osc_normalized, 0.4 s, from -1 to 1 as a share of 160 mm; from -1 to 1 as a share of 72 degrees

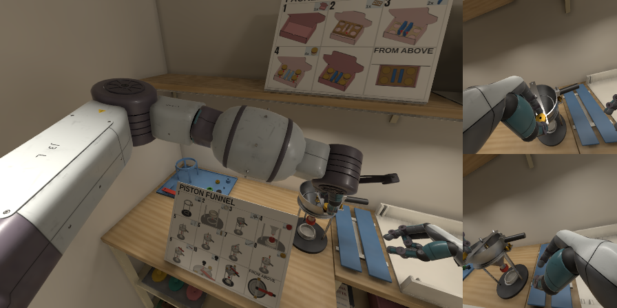R 517 -445 174, 27 71 -65, 93 -36 -1, 10, tips 21 37 153, 23 80 154, 8 54 93. L 567 -247 269, 0 -24 -97, -100 4 -1, 9, tips 22 -35 153, 24 -76 155, 9 -54 85. Base. Camera 139 10 695, 85 9 -52, 10 -99 0

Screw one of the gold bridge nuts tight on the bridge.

[0.000, 0.000, 0.000, 0.000, 0.000, 0.000, 0.83, 0.000, 0.000, 0.000, 0.000, 0.000, 0.000, 0.000, 0.000, 0.000, 0.006, -0.006, -0.003, -0.004, -0.003, -0.378, 1.00, 0.000, -0.009, 0.000, 0.000, 0.006, 0.000, 0.000, -0.007, -0.019, 0.000, 0.000, 0.000]
